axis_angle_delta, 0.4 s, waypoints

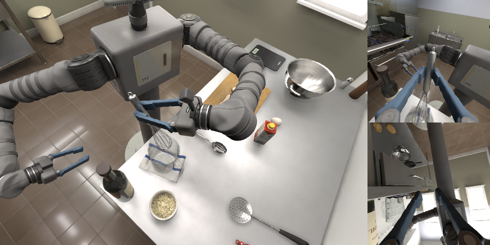R 150 -425 14, -4 92 -38, -100 -4 0, 38. L 347 -202 376, -79 -52 -31, -55 83 0, 19. Camera 630 -335 815, -36 39 -85, 64 76 8

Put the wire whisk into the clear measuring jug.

right position: 0.0 0.0 0.0
left position: 0.1 -0.1 -5.5; rotation: 0.51 -0.86 -0.04 0.8; gripper: 0.0
